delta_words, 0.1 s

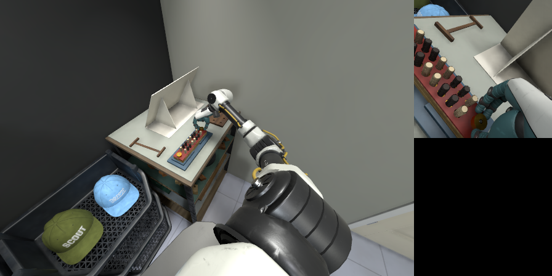R -23 535 595, 1 100 0, -98 1 18, 21, tips 14 31 124, 24 68 125, 7 65 125, -10 40 66, -21 39 60. Base. Head -46 45. Camera 603, 1 72 69, 100 -1 0

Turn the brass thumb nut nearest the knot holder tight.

R near 1 cw 22 close 18t502511497i499494499m499493498r500500497l501500497 B500500500
